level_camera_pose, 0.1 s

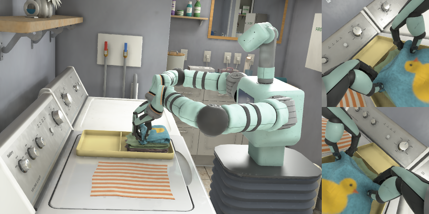R -39 460 1365, 17 97 -16, -96 14 -23, 7, tips 14 31 104, 17 51 105, 3 50 104. L -31 459 1248, 15 97 18, 99 -13 -10, 5, tips 14 -32 103, 18 -50 105, 4 -49 105. Base. Camera 529, 2 26 97, 100 -8 0
R490615591517597484404514477007t500500500i500500500m500500500 L492615562515597518599487490005t500500500i500500500m500500500 B500500500

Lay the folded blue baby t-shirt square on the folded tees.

R490616592514598484403511478000t500513495i500491496m500497499 L492616562513598518599489491000t500488495i500509497m500504498
